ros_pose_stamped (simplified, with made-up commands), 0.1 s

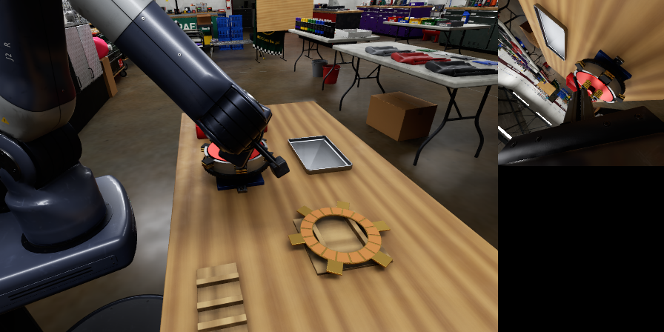R 441 -86 975, 47 71 -53, -63 -15 -76, 4. Base. Camera 199 -563 1228, 38 77 -51, 89 -46 -4
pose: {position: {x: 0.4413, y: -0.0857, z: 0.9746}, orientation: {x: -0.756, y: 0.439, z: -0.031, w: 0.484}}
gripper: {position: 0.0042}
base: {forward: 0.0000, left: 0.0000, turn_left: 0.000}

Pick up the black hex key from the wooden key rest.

pose: {position: {x: 0.4661, y: -0.0312, z: 0.9902}, orientation: {x: -0.836, y: 0.234, z: -0.056, w: 0.493}}
gripper: {position: 0.0004}
base: {forward: -0.0001, left: 0.0000, turn_left: 0.000}
